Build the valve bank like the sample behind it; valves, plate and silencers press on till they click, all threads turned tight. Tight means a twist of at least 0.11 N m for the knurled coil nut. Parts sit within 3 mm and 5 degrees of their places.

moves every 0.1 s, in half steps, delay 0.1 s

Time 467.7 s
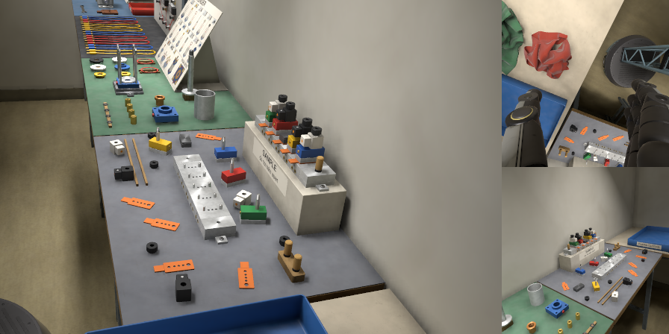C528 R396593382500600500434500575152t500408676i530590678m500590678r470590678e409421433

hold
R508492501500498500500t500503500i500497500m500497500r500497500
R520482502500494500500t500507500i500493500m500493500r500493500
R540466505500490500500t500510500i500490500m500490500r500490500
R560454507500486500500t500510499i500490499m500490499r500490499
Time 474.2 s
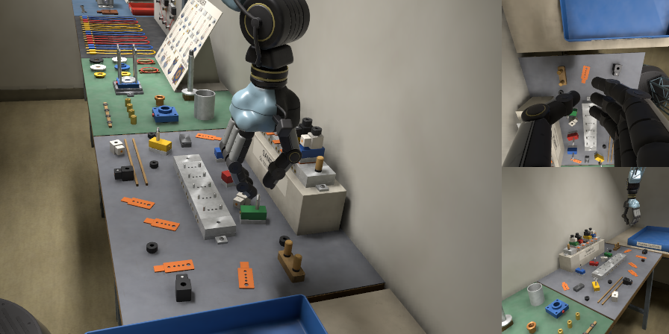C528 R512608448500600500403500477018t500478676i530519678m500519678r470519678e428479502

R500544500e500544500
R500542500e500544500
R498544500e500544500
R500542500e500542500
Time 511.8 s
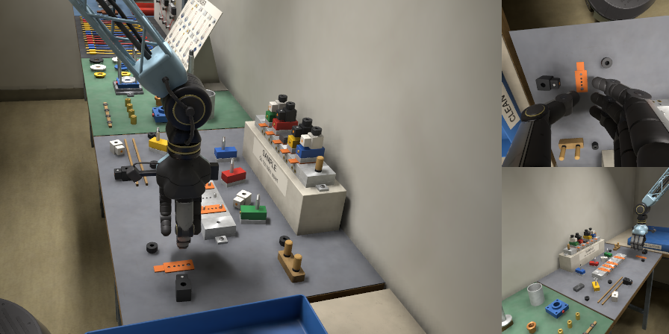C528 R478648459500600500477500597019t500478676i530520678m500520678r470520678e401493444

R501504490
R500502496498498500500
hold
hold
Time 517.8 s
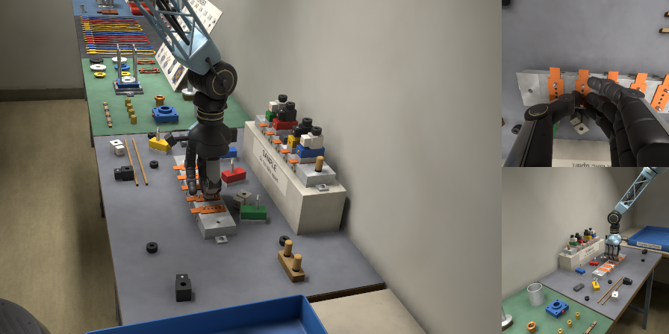C528 R486654514500600499466501594007t500482676i530512678m500512678r470511678e420498474

Rr500495498
Rt500506498i500499499m500499499r500498499
Rt500501499i500504499m500504500r500504499
Rt500497500i500507500m500507500r500508500
Rt500496500i500507500m500507500r500508500
Rt500496500
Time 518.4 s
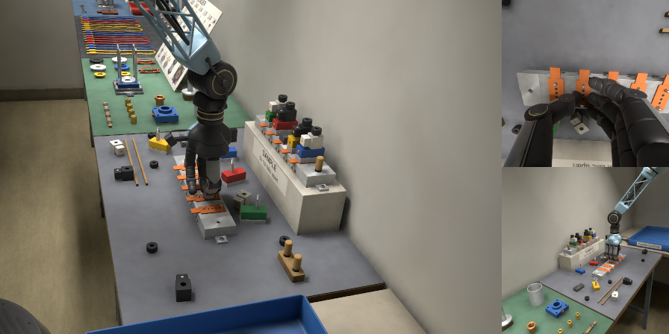C528 R486654514500600499466501594010t500482676i530515678m500515678r470515678e420498474

Rr500502500
hold
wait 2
R500488502
R501474506
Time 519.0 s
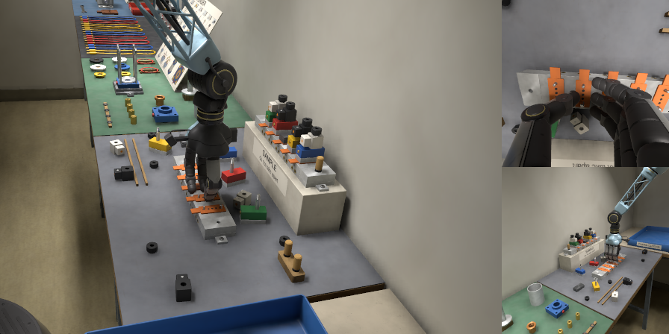C528 R486654514500600499466501594018t500478676i530520678m500520678r470520678e420498474

R503464525
R506464545
R510470562502500500500
R510478564
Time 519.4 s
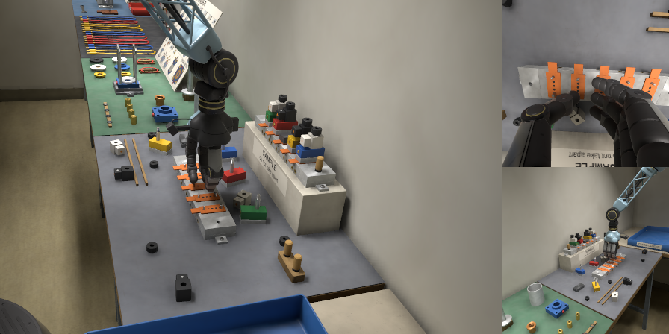C528 R487648519500600499466501594018t500478676i530520678m500520678r470520678e419495476

R507490553
R507498539
R504502519
hold
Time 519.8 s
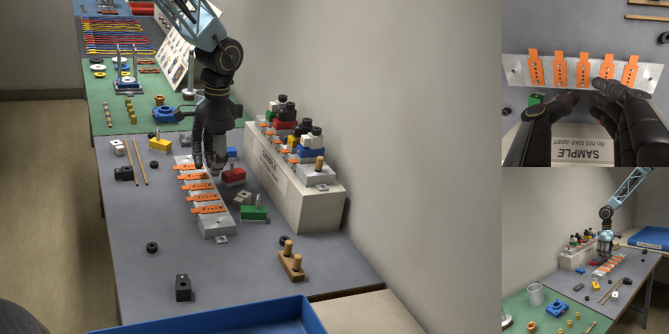C528 R488645530500600500466500594018t500478676i530520678m500520678r470520678e420496482

hold
hold
Ri500501500r500501500
Rt500490504i500514504m500510503r500515504
Rt500467508i500548506m500533507r500547505
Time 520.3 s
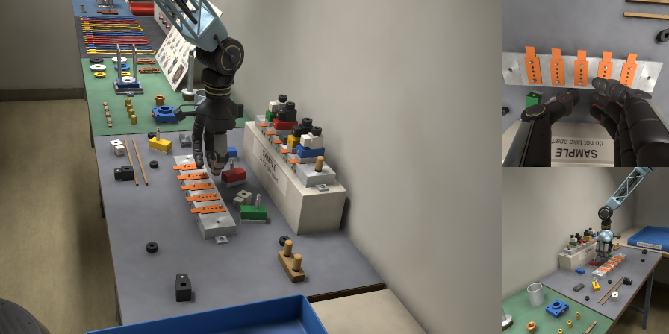C528 R489645530500600500466500594018t500478676i530520678m500520678r470520678e420496482

Rt500444504i500578494m500555503r500578494
Rt500445498i500582477m500557497r500582477
Rt500457492i500555475m500539493r500556475
hold
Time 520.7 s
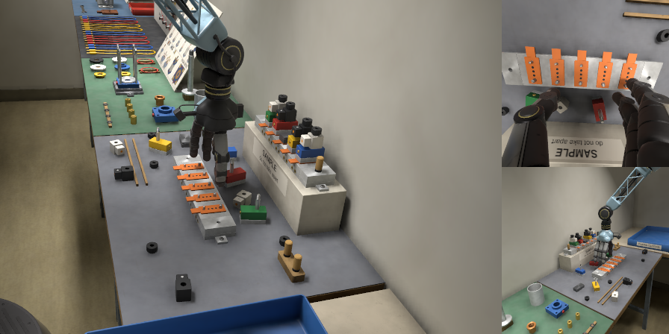C528 R489645530500600500466500594118t500431683i530595676m500572683r470596676e420496482

Ri500511491r500511491
Ri500506495
R500498502t500500499m500499500
R500488504t500504500m500495500
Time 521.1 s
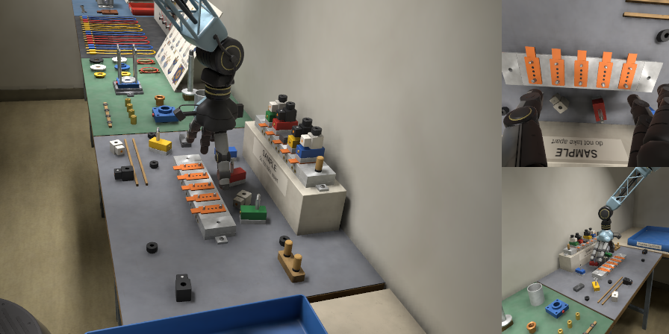C528 R489645530500600500466500594152t500408676i530623658m500590678r470622659e420496482

R501476508t500507500m500491500
R503472523500502502500t500509500m500490500
R505478537t500510500m500490500
R508486547t500509500m500490500
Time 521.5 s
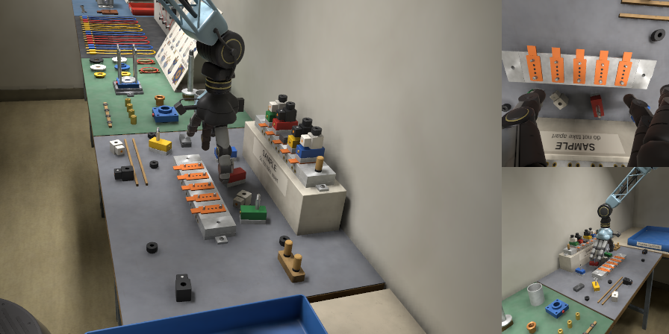C528 R489641532500600500467500594142t500416676i530625656m500581678r470622660e419494483

R508490549t500507499m500490499e509508521
R508492549t500506499m500490499
R508494549t500506500m500490500
R508496549t500507500m500490500
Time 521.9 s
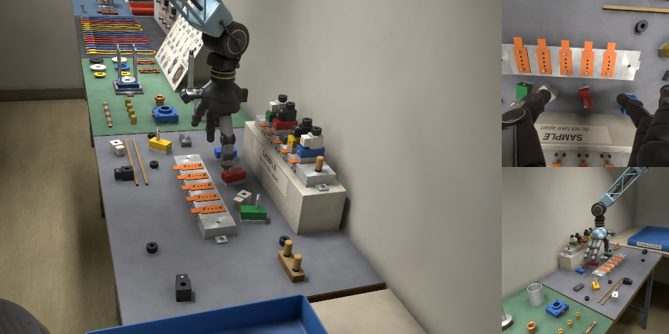C528 R491639542499600500467500595119t500425676i530625656m500567678r470622660e421496488

R508496549t500508500m500489501
R508496549500502500500t500509499m500488500
R508498549t500509500m500488500
R508498549t500509500m500489500
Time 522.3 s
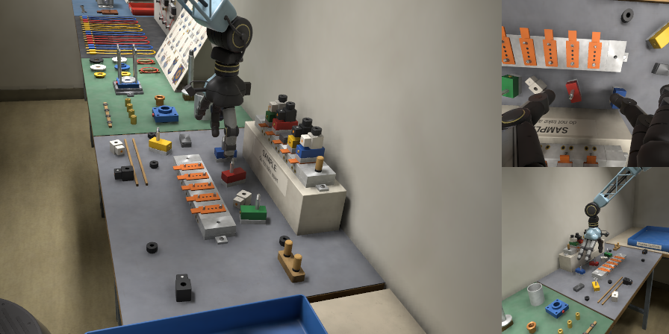C528 R492638552499600500468500595097t500434676i530625656m500554678r470622660e423498494

R508500549t500509500m500489500
R508500549t500509500m500489500
R508500549t500509500m500488500
R508502549t500509500m500488500
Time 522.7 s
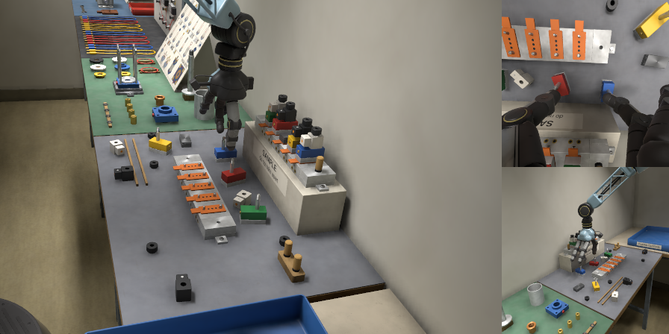C528 R494638563499600500468500595074t500444676i530625656m500541678r470622660e425500500

R508504549500502500500t500510500m500488500
R508506549t500511500m500489500
R508506547t500512500m500495500
R507512539t500512500m500495500
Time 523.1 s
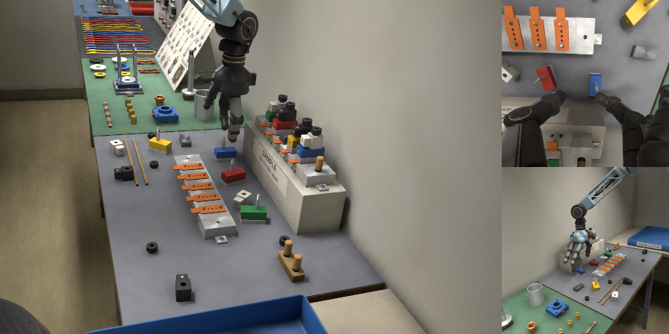C528 R496638573499600499469500595048t500454676i530625656m500526678r470622660e428504507

R506514531t500512500
R502510516t500512500
Rt500512500
Rt500502499i500498502m500495498r500502498
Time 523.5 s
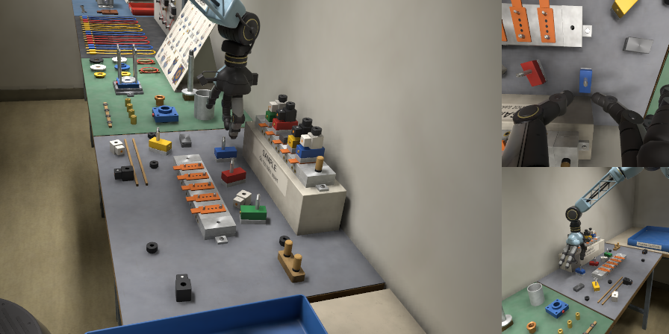C528 R497641580499600499469500595030t500468676i530625656m500522678r470622660e429508512

R500500500t500501500i500500501m500499500r500503497
R500504500t500503500m500501500
R500518500502500498500t500503500i500499500m500499500e507510493
R498534500t500506499i500497503m500493498r500501499
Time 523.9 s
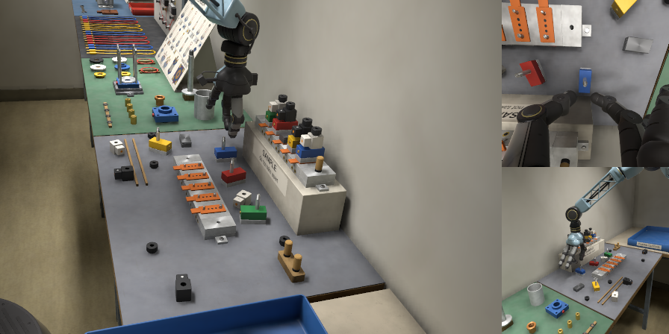C528 R497641580499600500469500595023t500473676i530625657m500520678r470621660e429508512

R498548500t500502500i500501499m500501500r500504496
R500552502i500505496
R498544502
R500530500i500502498
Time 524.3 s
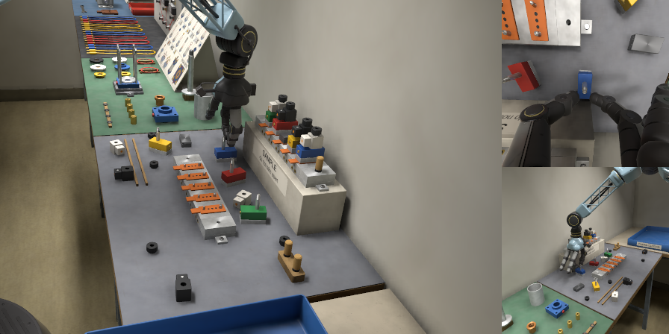C528 R496650580500600500469500595019t500477676i530622659m500519677r470620661e432512512

R500514500500502498500
hold
hold
hold
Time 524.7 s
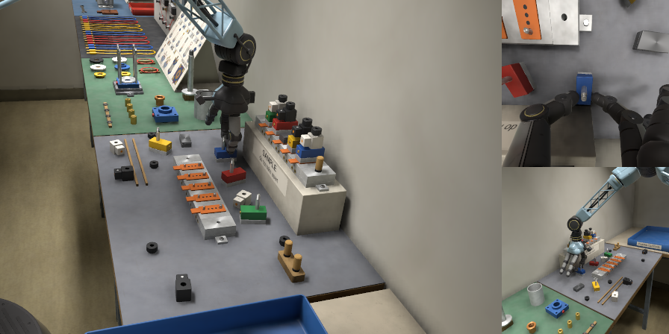C528 R496654580500600500470500595021t500477676i530624657m500521678r470620661e433514514

Rt500503500m500498500
Rt500505500m500496500
Rt500505500
Rt500505500m500496500
Rt500505500m500496501
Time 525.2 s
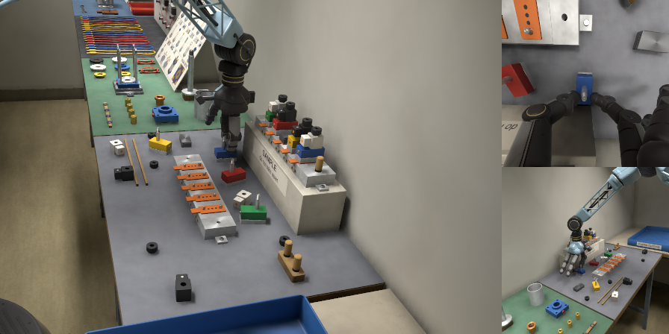C528 R497654580501600500470500595015t500480676i530624657m500518678r470620661e433514513

Rt500505500m500496500
Rt500506500m500495500
Rt500506500m500494500
Rt500506500m500499500
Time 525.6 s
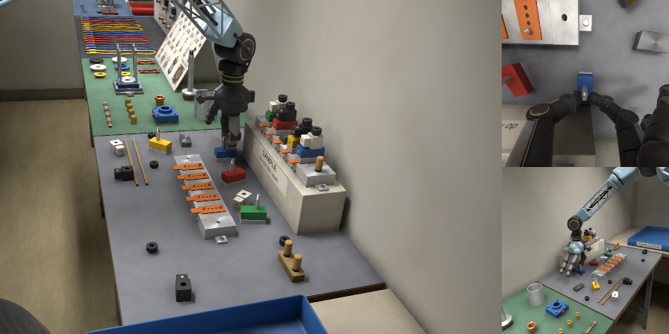C528 R496654580501600500470500595008t500484676i530624657m500515679r470620661e433514513

Rt500506497i500499500m500490496r500504496
R500504500t500516492i500495504m500475487r500501499
Rt500525486i500493506m500460477r500497502
R500502500t500528484i500492506m500457473r500494504
Ri500492506r500494504
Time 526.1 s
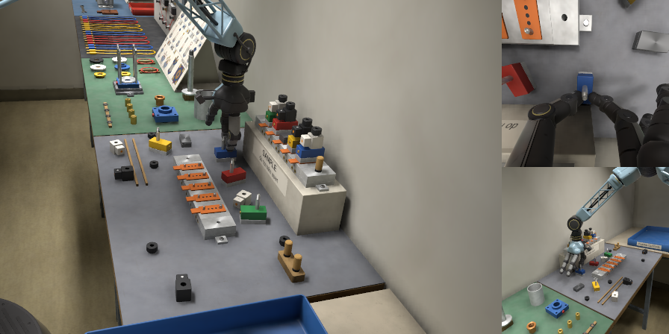C528 R496654580501600500470500595006t500486677i530620661m500515679r470617664e433514513

Ri500492506r500497502
Ri500492505
Ri500492505r500502499
R500492500i500492505
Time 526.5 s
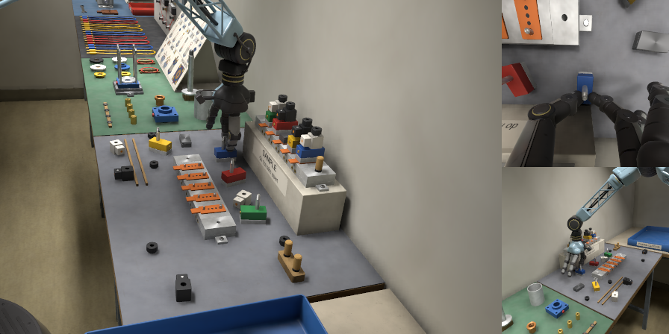C528 R496654580501600500470500595006t500486676i530610668m500515679r470606672e433514513

R500480500i500492505
R499460496500504500500i500492504r500501499
R493442489500510500500
R485432472500526500500i500495502
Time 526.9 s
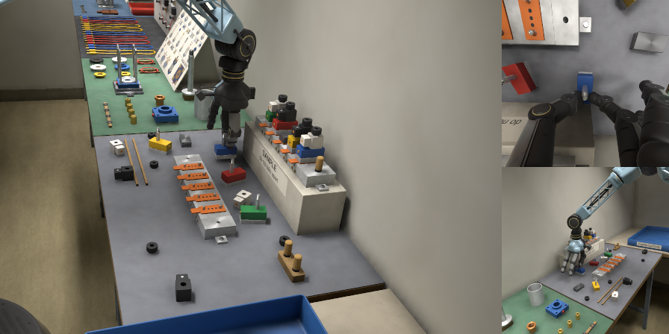C528 R496650580500600500471500596006t500486676i530600674m500515679r470608670e432511513

R476436449500548500500r500497502
R467446427500570502500
R461458410500586502500
R460470402500596502500
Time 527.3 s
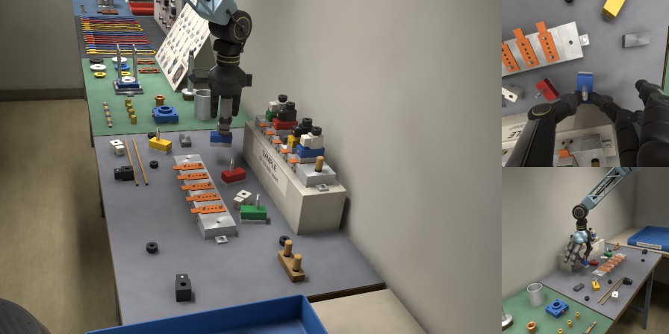C528 R492637570501600501502499600006t500486676i530596676m500515679r470606672e423498509

R460480398500600502500e448442481
R464488401500600502500e453452486
R472494402498600502500e459460493
R480496405498602502500
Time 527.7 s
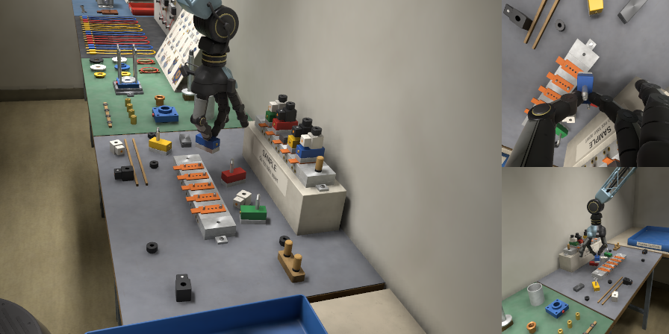C528 R484633550501600501567499575006t500486676i530595676m500515679r470605672e411485505

R487500408498602502500
R493504410500600502500
R501506413500600500500
R509508414498600500500
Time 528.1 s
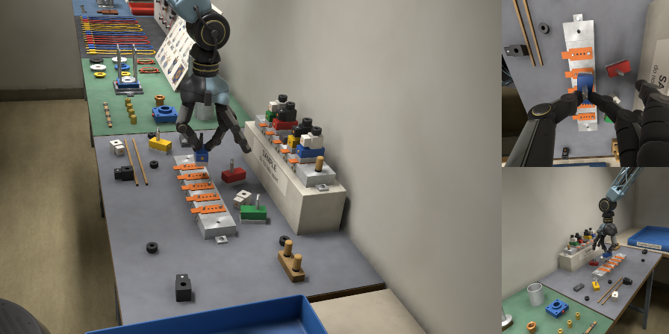C528 R481633530500600500599500511006t500486676i530595676m500515679r470605672e406480505

R514512417498600502500
R520516422498598502500
R523516426498594500500e520518502
R524516436498584500500e520518500
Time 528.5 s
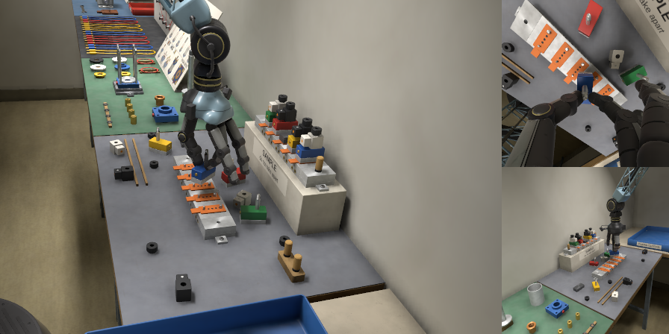C528 R484636513499600499582500442006t500486676i530595676m500515679r470605672e407481507

R521518446500570500500e522520503
R517518460500552500500e519518506
R511516473498536500500
R506510485498520498500
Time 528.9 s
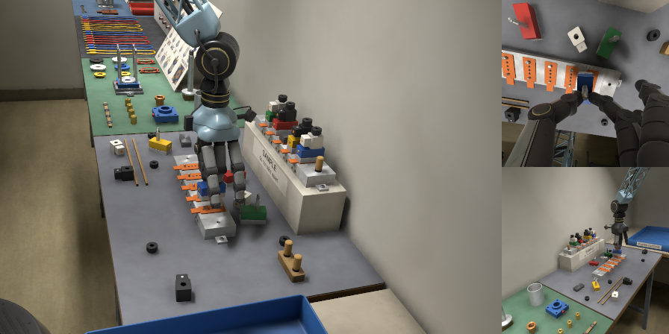C528 R488639502498600500542501409006t500486676i530595676m500515679r470605672e411485507

R503504494500508498500
hold
hold
hold
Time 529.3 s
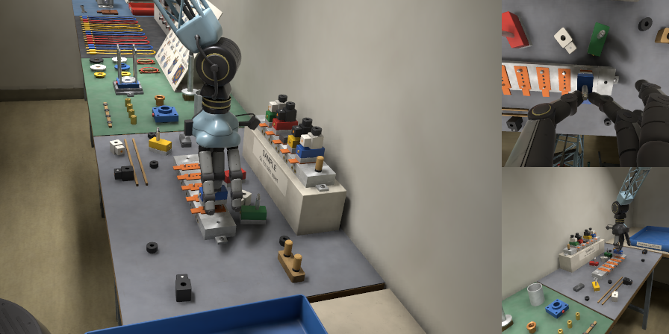C528 R489641500499600500533500406006t500486676i530595676m500515679r470605672e412486507

R500502500498500500500
R500506500496500498500
R500508500
R498508500498502498500
